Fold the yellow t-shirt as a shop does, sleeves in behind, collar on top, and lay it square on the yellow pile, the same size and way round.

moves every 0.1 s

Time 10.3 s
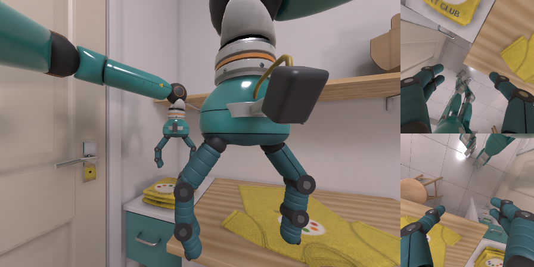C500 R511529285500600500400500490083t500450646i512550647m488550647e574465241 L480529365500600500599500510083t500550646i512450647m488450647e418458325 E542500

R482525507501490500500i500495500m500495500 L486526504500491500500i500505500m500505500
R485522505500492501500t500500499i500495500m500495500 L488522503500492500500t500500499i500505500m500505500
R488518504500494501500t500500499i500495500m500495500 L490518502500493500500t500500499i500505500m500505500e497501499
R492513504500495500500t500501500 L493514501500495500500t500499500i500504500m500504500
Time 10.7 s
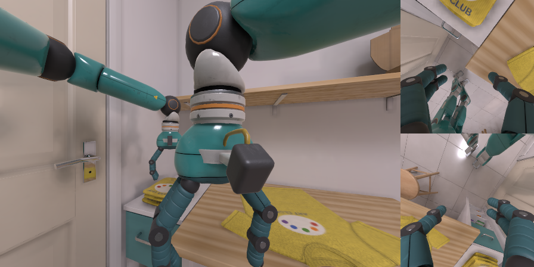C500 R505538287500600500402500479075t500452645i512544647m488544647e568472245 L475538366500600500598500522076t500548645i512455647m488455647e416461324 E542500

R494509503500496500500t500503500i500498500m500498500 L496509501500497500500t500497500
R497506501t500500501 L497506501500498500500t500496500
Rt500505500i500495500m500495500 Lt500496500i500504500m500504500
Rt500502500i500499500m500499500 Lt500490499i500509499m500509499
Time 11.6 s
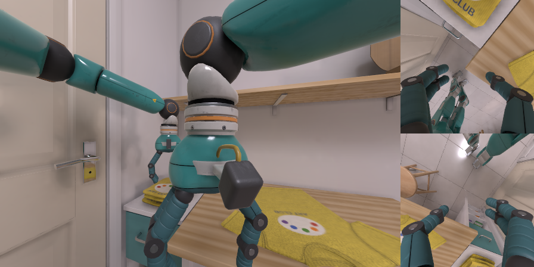C500 R504540288500600500403500476069t500456646i512542647m488542647e566473246 L474540366500600500597500524069t500544646i512458646m488458646e415461324 E542500

Le498506501
Le496512502
Re500497500 Le495514502
Le495513501
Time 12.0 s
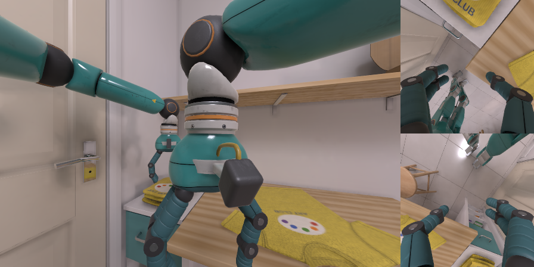C500 R504540288500600499403500476069t500456646i512542647m488542647e567473247 L474540366500600500597500524069t500544646i512457646m488457646e414465325 E542500

Le496513501
Le498514502
Le497513501
L501500500e497514501
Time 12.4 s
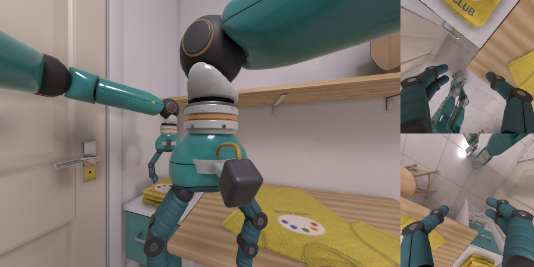C500 R504540288500600500403500476069t500456646i512542647m488542647e566472246 L474540366500600500597500524069t500544646i512457646m488457646e412471325 E542500

Le499515502
Le498516501
Le498516501
Le499517501
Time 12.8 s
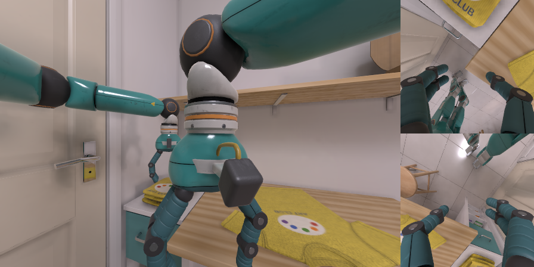C500 R504540288500600500403500476069t500456646i512542647m488542647e566472246 L474540366500600500597500524069t500544646i512457646m488457646e411477326 E542500

L500500500e500518501
Le500519500
Le501521501
Le502522501
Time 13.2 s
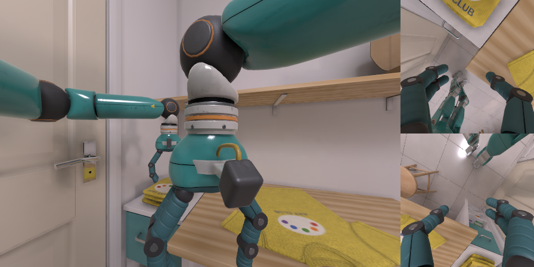C500 R504540288500600500403500476069t500456646i512542647m488543647e566472246 L474540366500600500597500524069t500544646i512457646m488457646e411486326 E542500

Le503522500
hold
L500500500e502507500
hold
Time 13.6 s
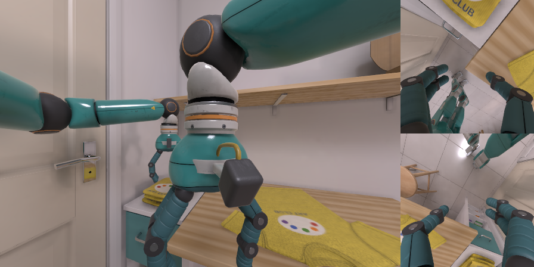C500 R504540288500600500403500476069t500456646i512542647m488543647e566472246 L474540366500600500597500524069t500544646i512457646m488457646e412492326 E542500

hold
hold
hold
B504502497
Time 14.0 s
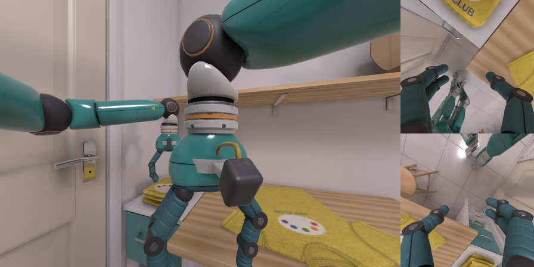C500 R504540288500600500403500476069t500456646i512542647m488543647e566472246 L474540366500600500597500524069t500544646i512457646m488457646e412492326 E542500

B512506491
B523510483
L501503504500500501500 B533515475
L502502503 B542519469
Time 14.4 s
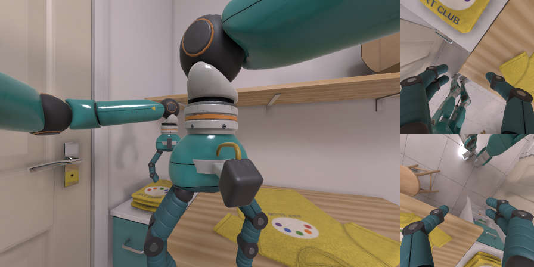C499 R504540288500600500403500476069t500456646i512543647m488543647e567472247 L474540366500600500597500524069t500544646i512457646m488457646e412493326 E542500

B549522463
B554524459
B558525456
B560526455
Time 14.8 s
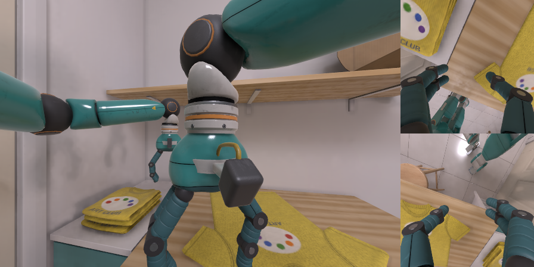C500 R504540288500600500403500476069t500456646i512543647m488543647e567472247 L474540366499600500597501524069t500544646i512457646m488457646e413492326 E542500

B560526455
B558525456
B555523459
B550522462
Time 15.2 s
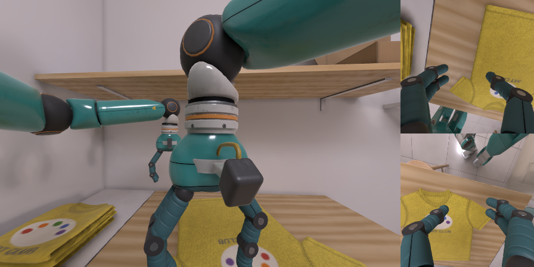C500 R504540288500600499403500476069t500456646i512543647m488543647e567472246 L474540366499600500597501524069t500544646i512457646m488457646e412492326 E542500

B543519467
B534515474
B525511481
B515507488
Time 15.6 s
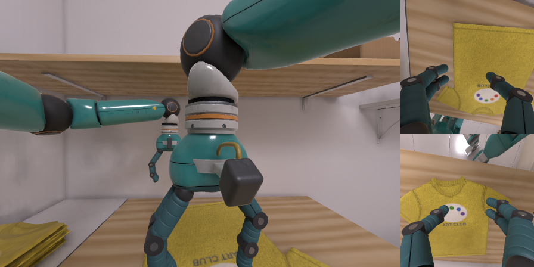C500 R504540288500600499403499476069t500456646i512543647m488543647e566472246 L474540366499600500597501524069t500544646i512457646m488457646e412492325 E542500

B506503495
hold
hold
hold
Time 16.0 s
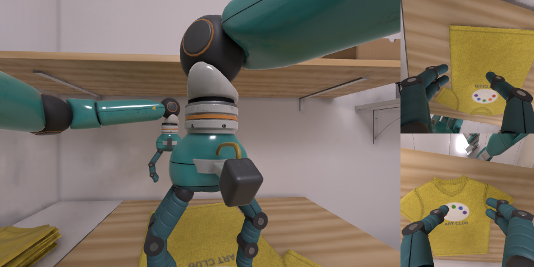C500 R504540288500600500403500476069t500456646i512543647m488543647e567472247 L474539366499600500597501524069t500544646i512457646m488457646e412492326 E542500

hold
hold
hold
hold
